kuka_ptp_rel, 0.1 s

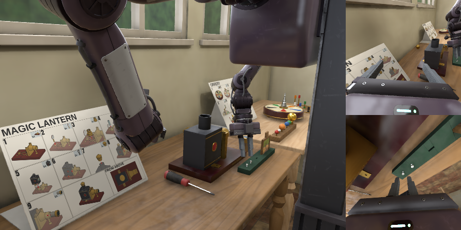R joints 63 68 -123 107 -42 -4 -16, 206 -276 870, -27 24 -93, -67 -74 1, 20. L joints 50 76 -122 116 39 19 -147, 368 148 1053, 59 -78 -19, -80 -54 -26, 110. Torso joints 921. Base. Camera -179 750 1292, 57 -78 -25, -81 -59 2

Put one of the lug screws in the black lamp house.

R: PTP_REL {A1 -0.55, A2 -0.56, A3 -0.02, A4 -0.62, A5 0.54, A6 0.01, A7 -0.05}
